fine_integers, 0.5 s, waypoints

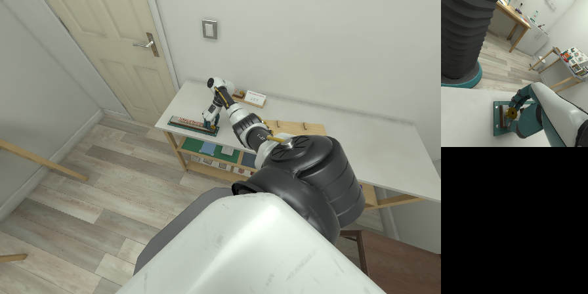R 473 -386 43, 0 0 -100, 4 100 0, 20, tips 14 27 124, 23 62 125, 6 62 125, -10 43 56, -22 42 51. Base. Head -43 58. Camera 46 -51 708, 38 -35 -85, -68 -73 0
47303,-38591,4347,599,31396,-40,2035,1386,2695,12413,2303,6237,12515,610,6223,12473,-1038,4305,5594,-2213,4212,5052,0,0,0,-7464,10176

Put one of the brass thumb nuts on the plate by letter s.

47269,-38705,4367,14206,27988,96,545,1561,3898,12111,2302,5833,12415,610,5434,12179,-1073,4251,5579,-2172,4213,5040,-2,-2,0,-7473,10174
